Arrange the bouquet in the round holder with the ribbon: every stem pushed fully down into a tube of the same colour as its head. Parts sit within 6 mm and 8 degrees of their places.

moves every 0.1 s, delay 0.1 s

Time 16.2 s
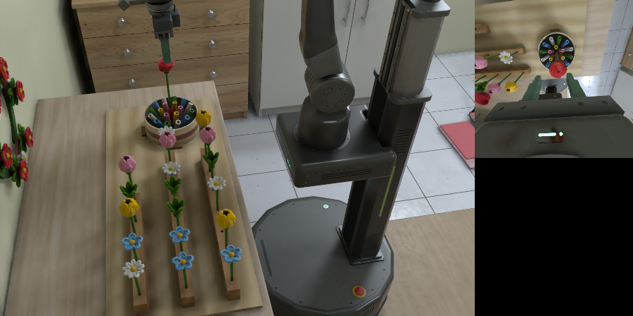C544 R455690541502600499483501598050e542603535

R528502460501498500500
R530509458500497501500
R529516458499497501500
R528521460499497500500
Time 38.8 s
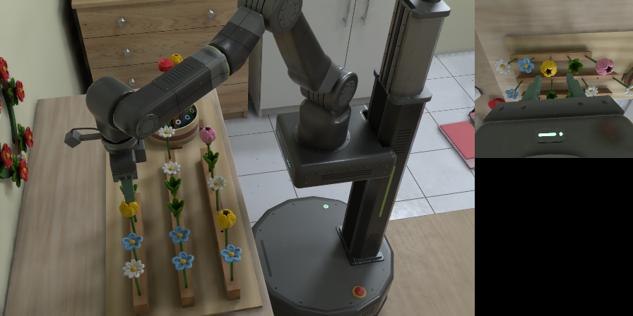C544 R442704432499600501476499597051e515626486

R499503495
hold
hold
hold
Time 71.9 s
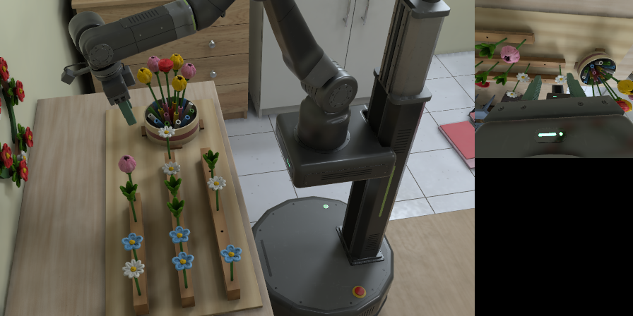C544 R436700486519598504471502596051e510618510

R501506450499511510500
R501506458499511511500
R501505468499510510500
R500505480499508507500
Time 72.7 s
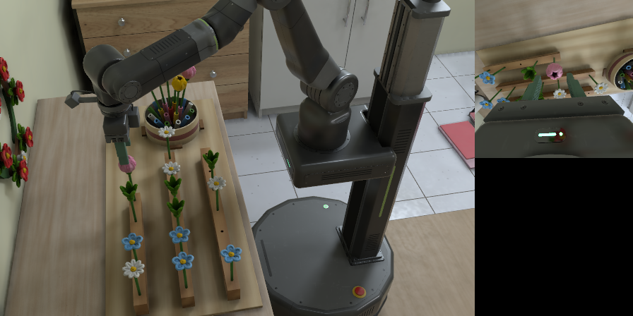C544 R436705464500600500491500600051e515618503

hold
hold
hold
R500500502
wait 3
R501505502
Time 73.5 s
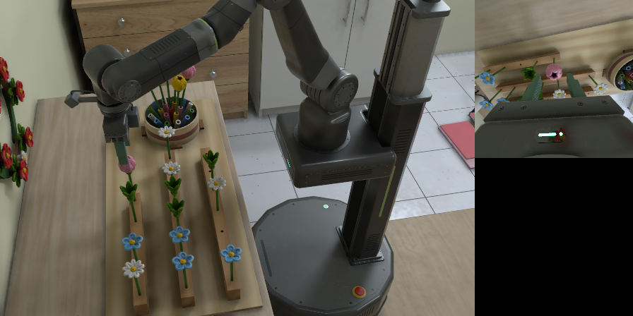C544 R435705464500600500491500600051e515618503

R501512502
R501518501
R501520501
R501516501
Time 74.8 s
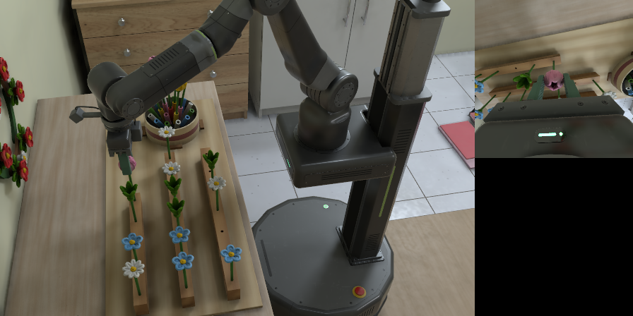C544 R435715465500600500491500600033e513620501

hold
hold
hold
R501488501500500500497
R501476501
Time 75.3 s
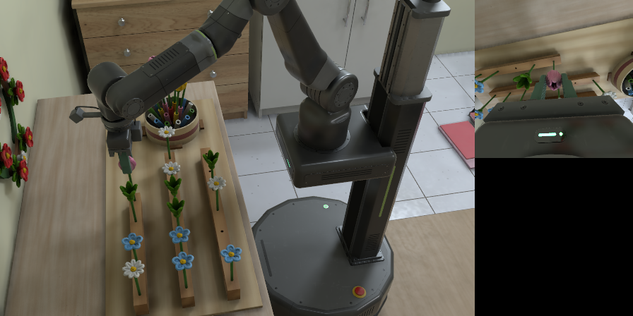C544 R436715465500600500491500600030e513620501

R501470501
R501472502
R502476509
R503481519
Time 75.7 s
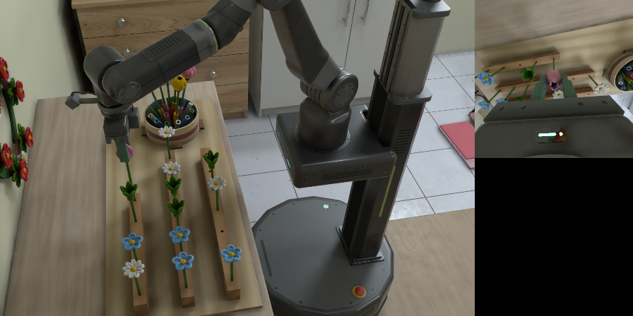C544 R436703465500600500491500600029e516617504

R505486534
R506488546
R508490553
R508491555
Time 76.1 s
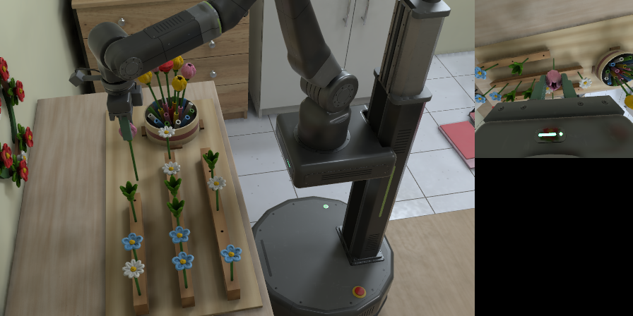C544 R437698481500600500491500600029e521612514

R508492556501500500500
R509493556502500500500
R510493556505500498500
R511493556509500497500
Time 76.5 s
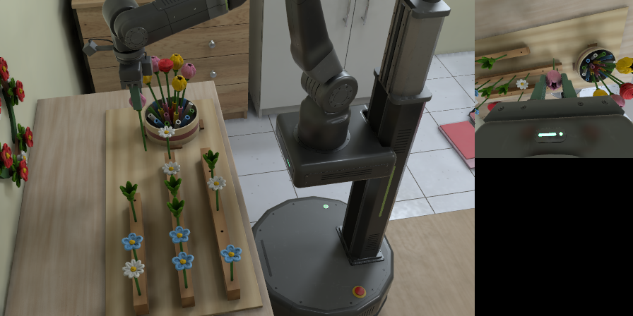C544 R441695505500600501491499600029e527608523

R511495553513500496500
R511497548514500496500
R508503534511500496500
R506506520508500497500
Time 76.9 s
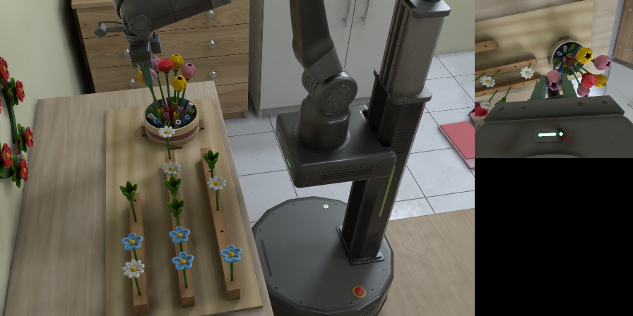C544 R445693526506598518491483598029e528607527

R503505508
R501501502502500500500
R501500500
hold
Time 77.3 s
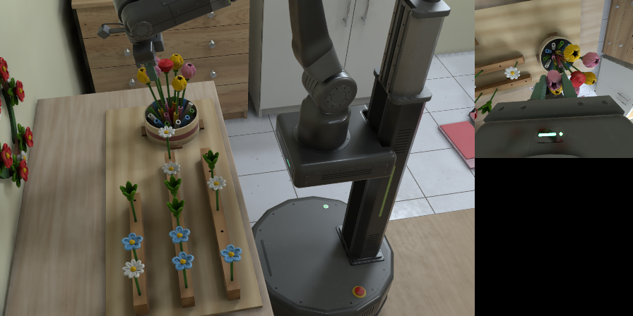C544 R446695529508597523490477597029e527607526

hold
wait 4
R501502500
R501505500
R501506501
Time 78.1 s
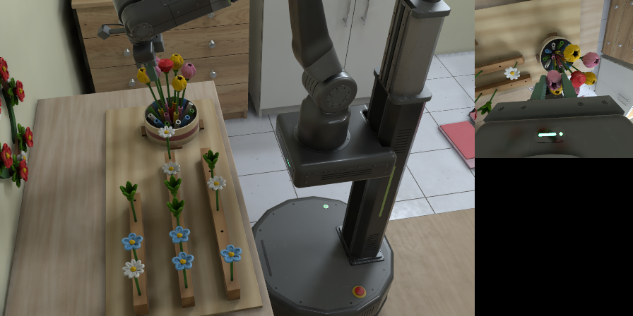C544 R446696529508597523490477597029e527607526

R502507502
R502508502
R502510502
R502513503
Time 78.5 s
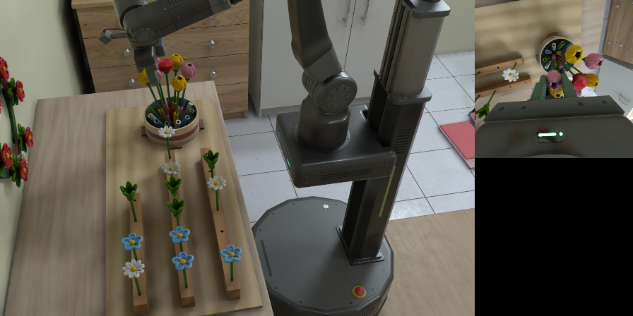C544 R446699530508597523490477597029e526608526

R502516504
R502517504
R503516504
R503513503
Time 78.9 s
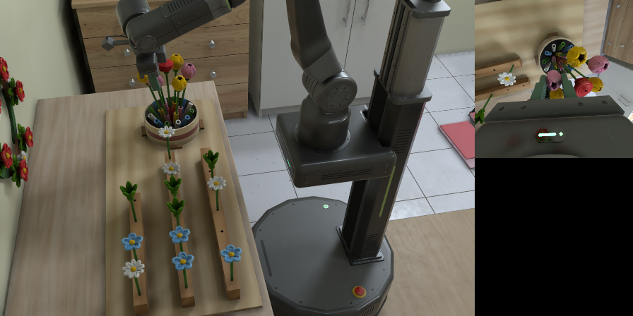C544 R446705531508597524490477597029e524608526

R502510503
hold
hold
R501500500500500500500
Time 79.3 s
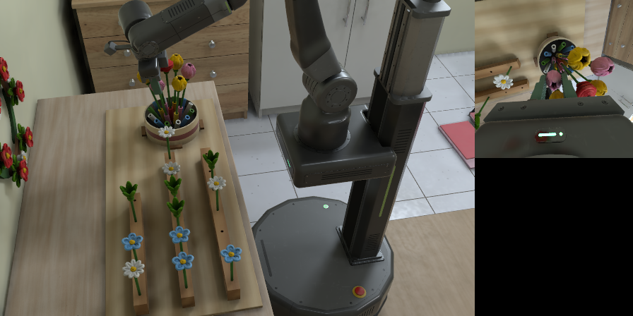C544 R447708532508597524490477597029e524608526

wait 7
R501499500500500500515
hold
hold
hold
hold
hold
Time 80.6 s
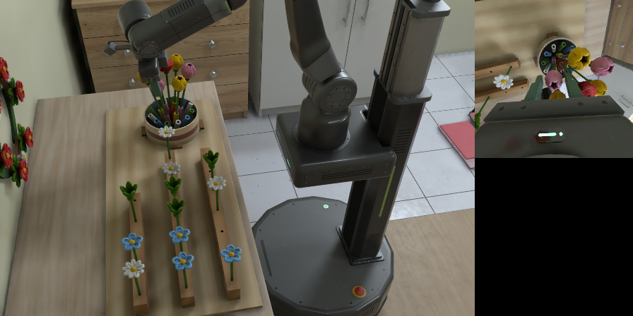C544 R447708532508597524490477597044e524608526

hold
R501495499
R500488497
R500481496
R499476495500501500509
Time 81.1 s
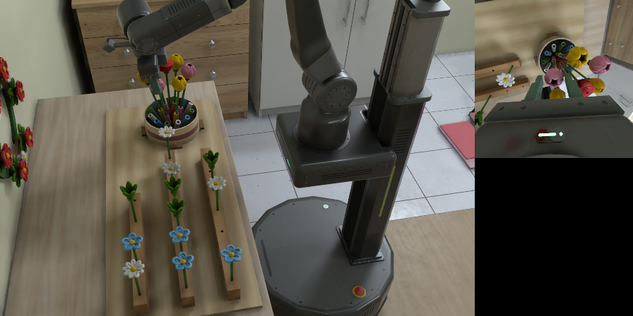C544 R446703531507597524490477597044e525608526

R502478492
R506484488
R514491480
R522497470
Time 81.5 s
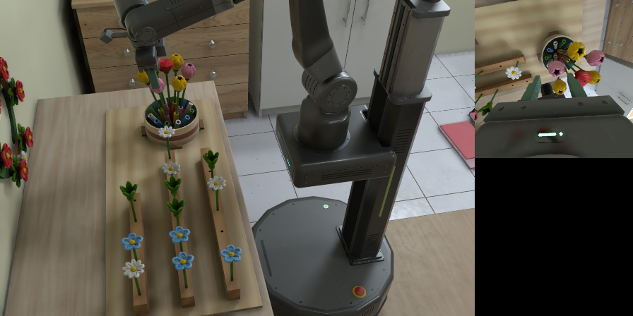C544 R449696525508597524491477597053e529607525

R528503463499499500500
R530507460497499500500
R530510459496499501500
R529512460495498501500
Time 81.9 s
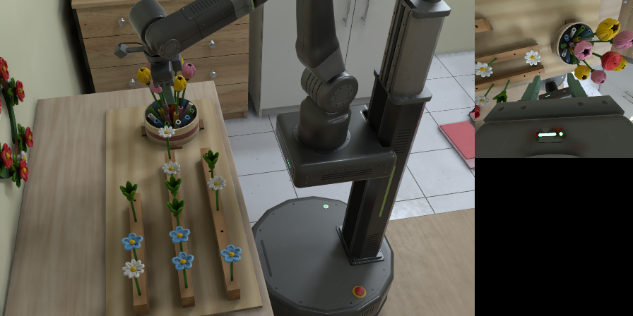C544 R461699508506598521490480597053e537605523

R530513459494498501500
R529514459494498501500
R529514459493498502500
R528514458492498502500
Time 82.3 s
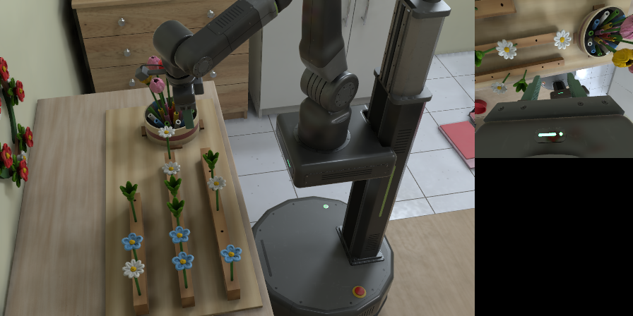C544 R473705490504599513487487598053e543604521

R527512461492498502500
R524510465493498502500
R519509473493498502500
R512510483494498501500
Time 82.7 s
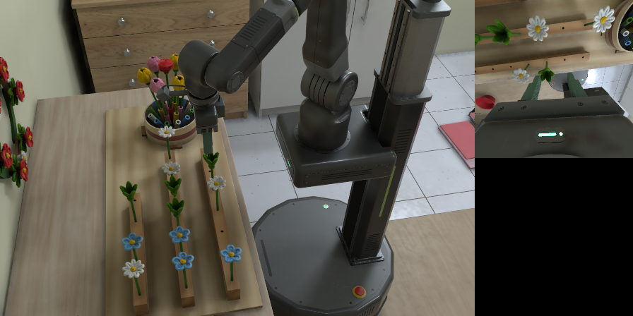C544 R484710475500600503484497599053e547603520

R506508492
hold
hold
hold
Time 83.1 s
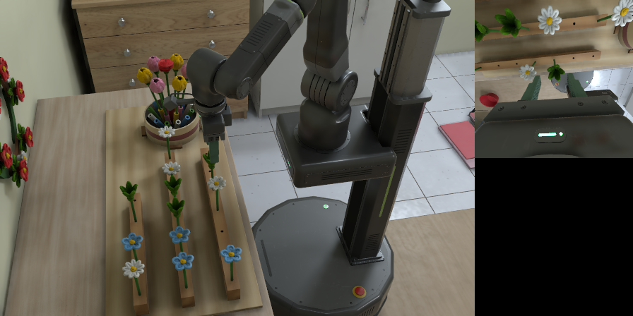C544 R485712473500600500483500599053e547603520

hold
hold
hold
R499500501
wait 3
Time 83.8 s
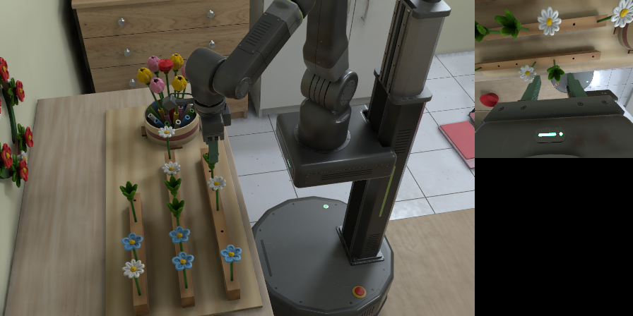C544 R485712473500600500483500599053e547603520

R500510502
R500520504
R499523503
R500519502
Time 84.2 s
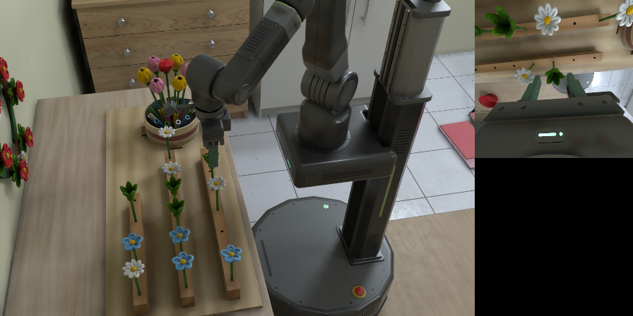C544 R484719474500600500483500599053e544604517

R500511501
hold
hold
R501499500499500500475
hold
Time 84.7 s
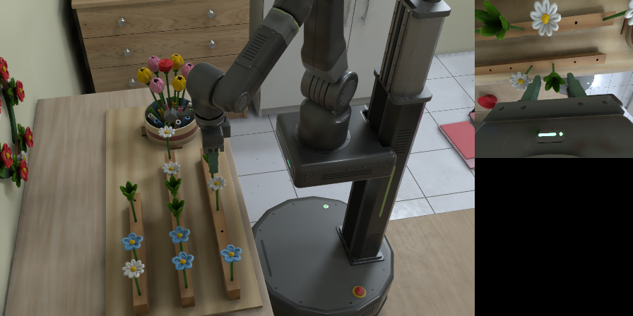C544 R484722474500600500483500599053e543605516

hold
hold
hold
hold
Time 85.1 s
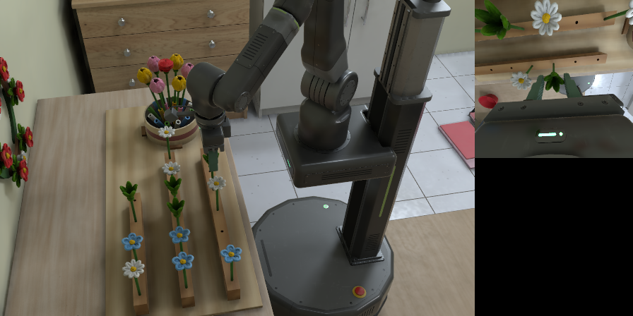C544 R484722474500600500483500599034e543605516

R500500501
hold
hold
R500488501500500500496
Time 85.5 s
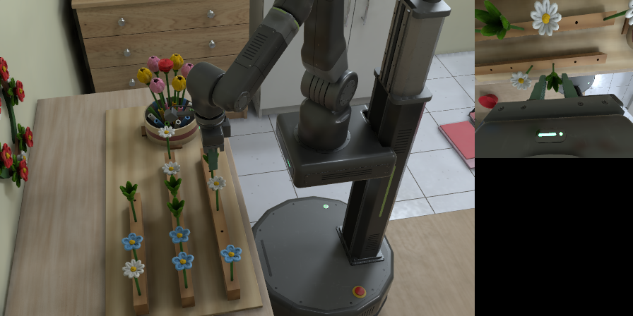C544 R484722474500600500483500599031e543605516

R500477501
R501471501
R501472502
R501476508
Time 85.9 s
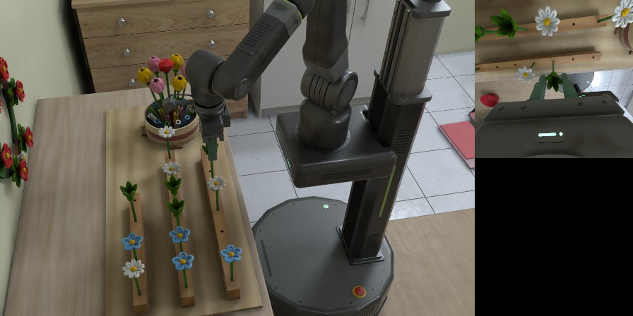C544 R484711474500600500483500599031e548603521

R502482517
R503485532
R504485545
R504485553
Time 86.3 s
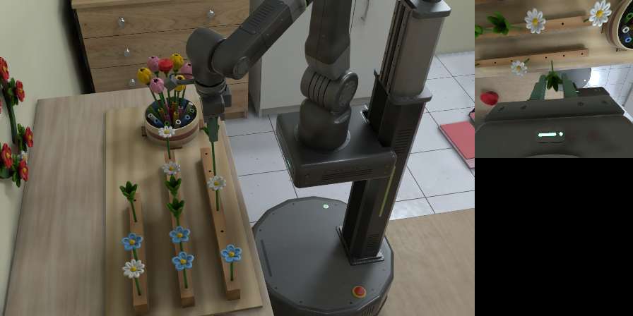C544 R485704487500600499483501599031e555601530

R503487555
R502489556
R500490556
R498491556
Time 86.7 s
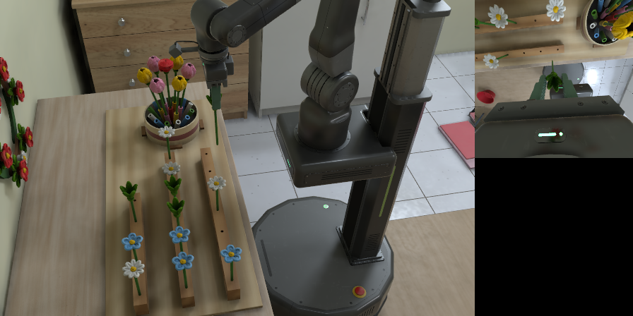C544 R486699510500600499483501599031e565601539

R496492556
R494494557
R492495557
R488497555500500501500
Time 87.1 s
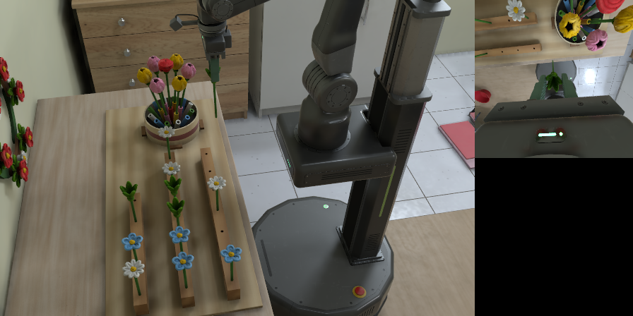C544 R484696534500600499483501599031e569601539

R485498554499500501500
R482500553496500501500
R479503551492500501500
R475506549489500501500
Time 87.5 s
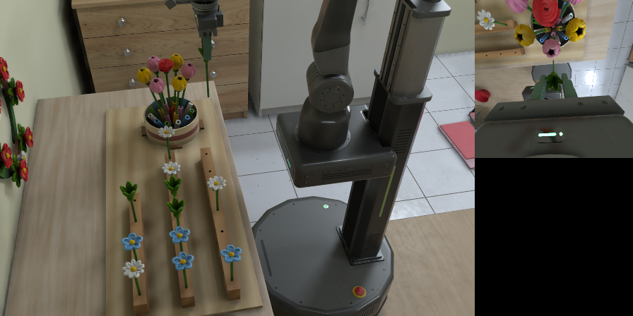C544 R477696557499600491483509598030e559601538

R472508546487500502500
R468511542484500502500
R467513536483500502500
R468514528483500502500
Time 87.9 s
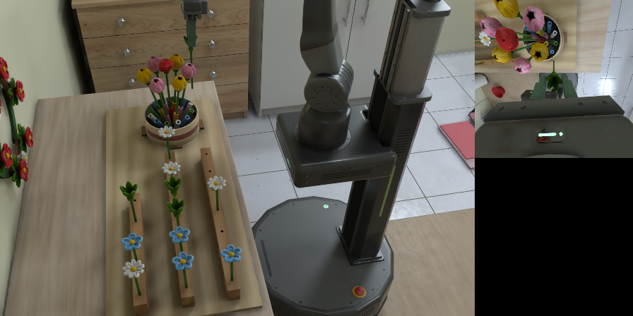C544 R463700575497595468483531594030e536604548

R473514519485500503500
R482512509489500502500
R491509501492500501500
R497504498
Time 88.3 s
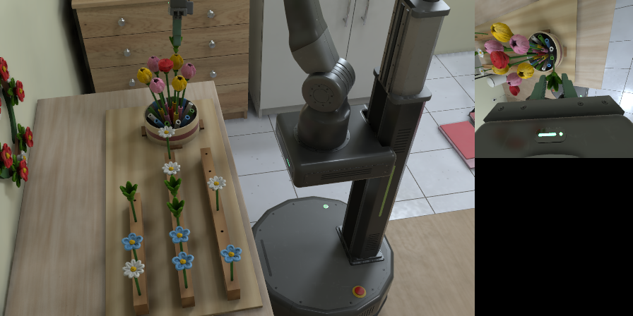C544 R454706580495587452482547586030e523610558

hold
hold
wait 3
R501499498
R501499497
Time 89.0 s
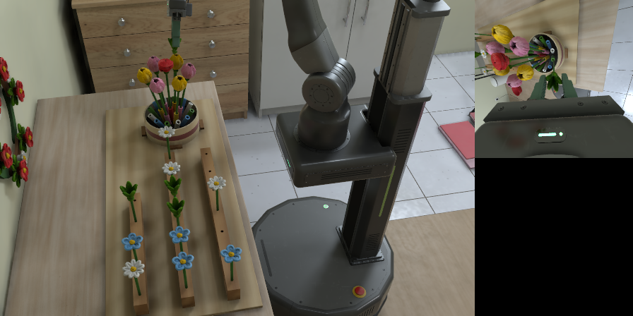C544 R454706580495587451482547586030e523610558

hold
hold
hold
R502501498
R502502497
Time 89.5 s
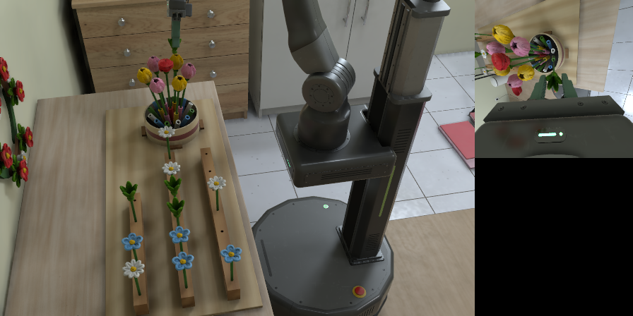C544 R454706579495587451482547586030e523610558

R501504496
R500505495
R500507494
R501509494
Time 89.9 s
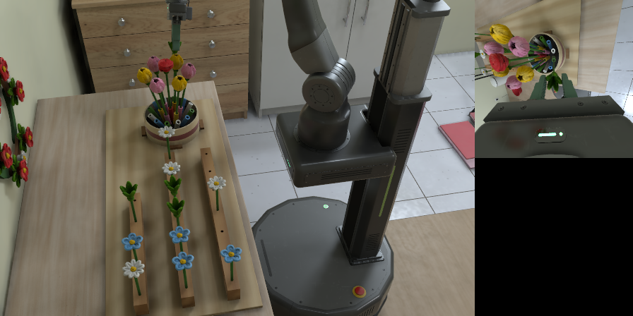C544 R454708578495587451482547586030e522610557

R501512493
R500514491
R500515490500500500500
R500515490
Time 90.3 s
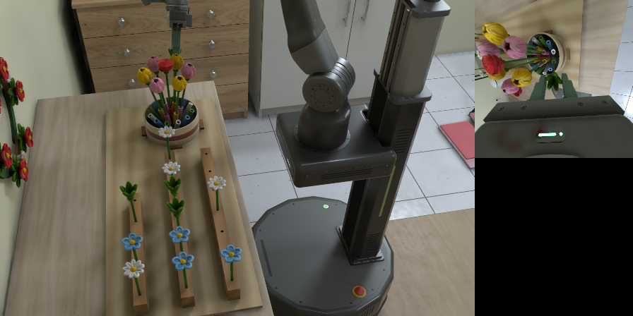C544 R454714575494587451482548586030e521611557

R500512492
R500509494
R500505496
hold
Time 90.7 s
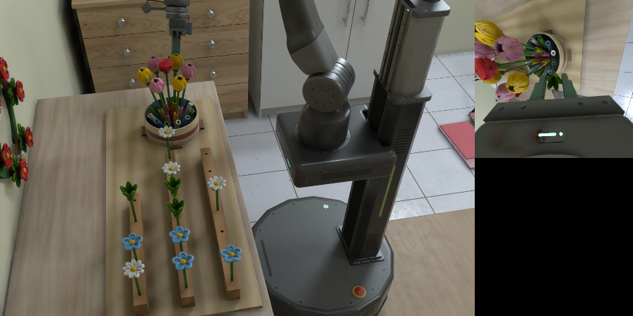C544 R454717573494587451482548586030e519612557

hold
R500499499
hold
hold
R501500499
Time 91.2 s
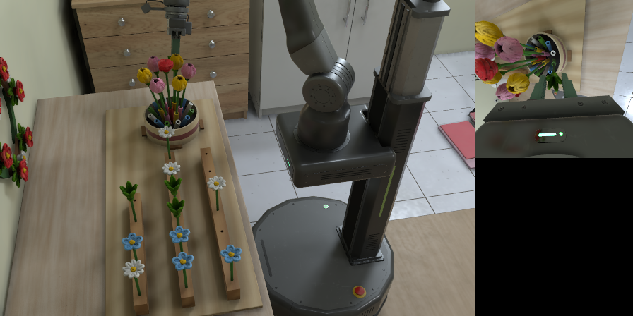C544 R454717573495587451482548586030e519612557

R501500499500500500515
hold
hold
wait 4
R502493502
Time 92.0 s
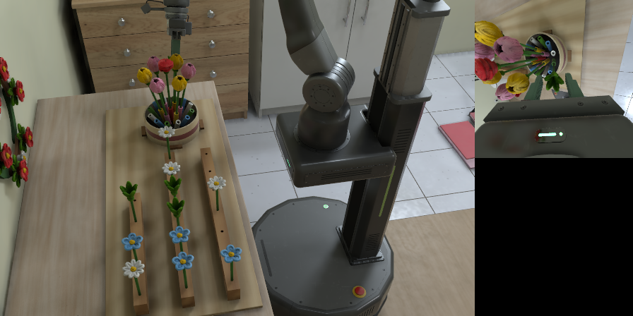C544 R454717573495587451482548586045e519612557

R503485507500500501511
R503477511
R503472513
R505467504
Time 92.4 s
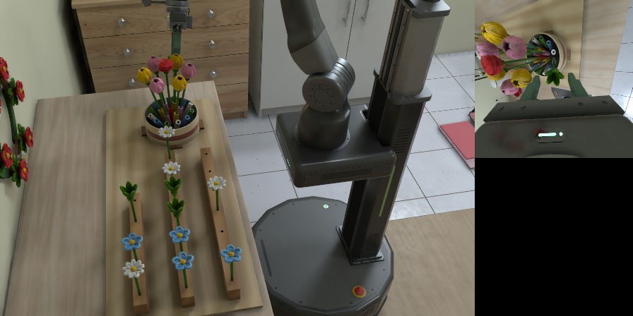C544 R454710577494587451481548586056e523610557

R507464490
R509465473503504498500
R510471460507508497500
R511479452509511496500
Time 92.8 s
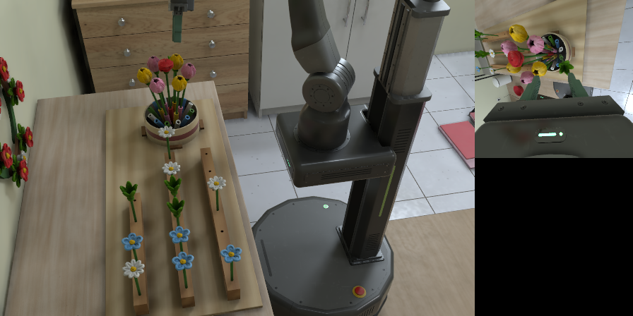C544 R457695570494588454486545588056e535605548

R511486450509512496500
R510491449509512496500
R510495447509512496500
R509499447509511496500
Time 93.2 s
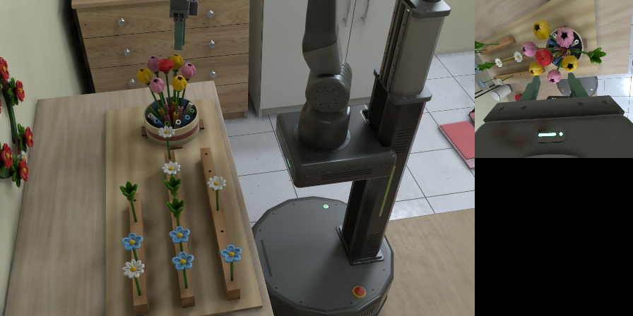C544 R462690549492594468504532595056e550601539

R508502447509511496500
R508503447508511496500
R508504447507510496500
R507506447506509496500
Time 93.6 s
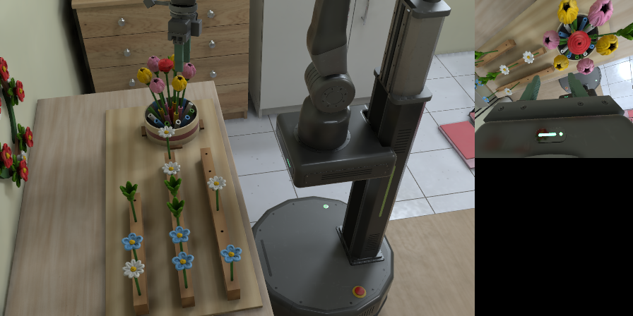C544 R465691526494598482521519596056e556601536

R506508447506509497500
R506508447506509497500
R506508447506508497500
R505509447505507497500
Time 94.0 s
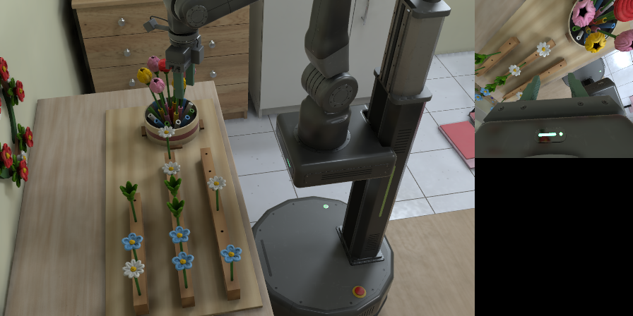C544 R468694503497600493534507594056e551602531

R505509447504506498500
R504509446503505498500
R504509446
R503508446500501500500
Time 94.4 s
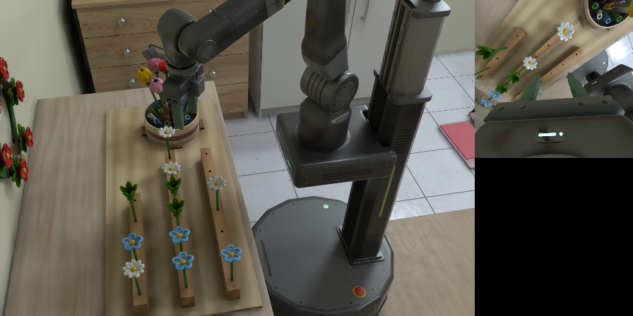C544 R470698480500600500542500591056e543604520

R502508446
R502508445
R501508445
R500507446
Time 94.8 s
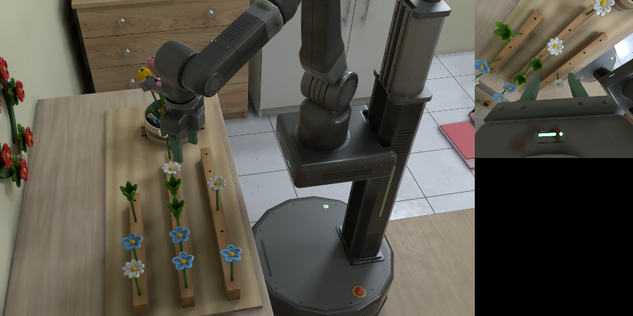C544 R471702456499600501542500591056e537608507

R499508447
R499509447
R498511447
R498516454
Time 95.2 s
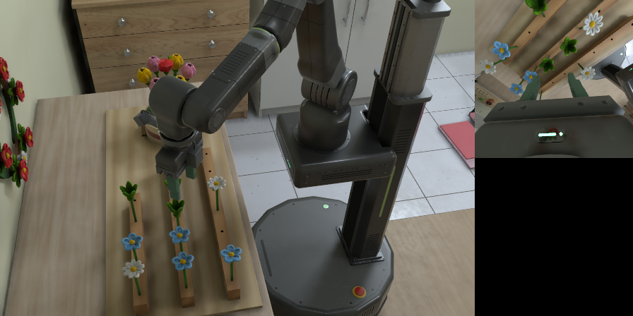C544 R471706432499600501542500591056e532616491

R497522465
R498523480
R499520492
R500512498
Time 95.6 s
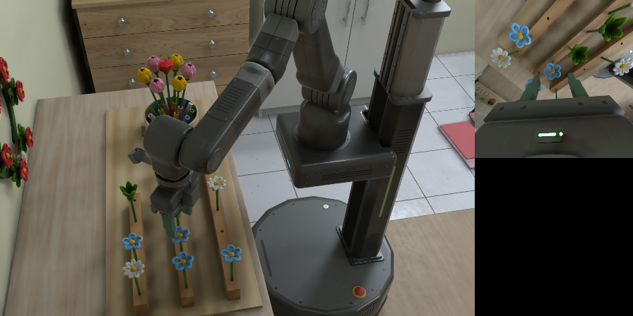C544 R469715418500600501542500591056e528623482

R501504500
hold
R501499502
hold
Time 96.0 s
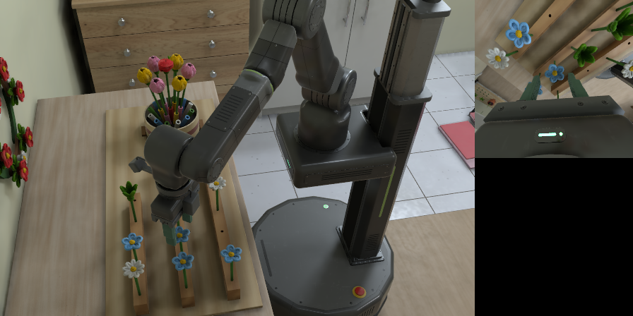C544 R469717418499600500542500591056e528623481

R500506502
R499515503
R499519503
R500517503
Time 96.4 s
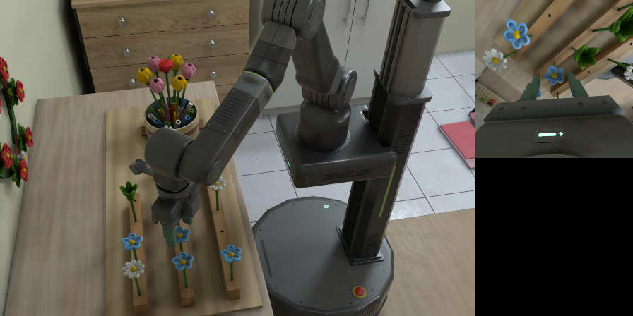C544 R469722419500600500542500591056e527624480

R501510502
R501504501
hold
R501499501500500500475
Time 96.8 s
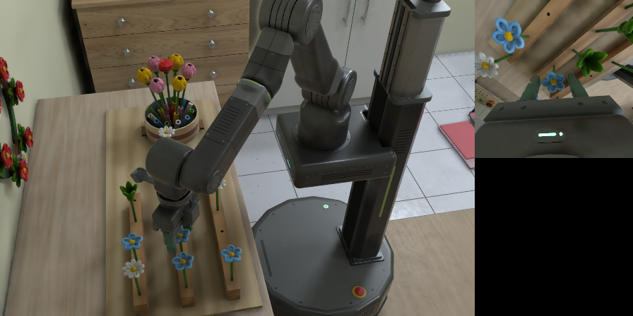C544 R469726419499600500542500591056e526625479

hold
hold
hold
hold
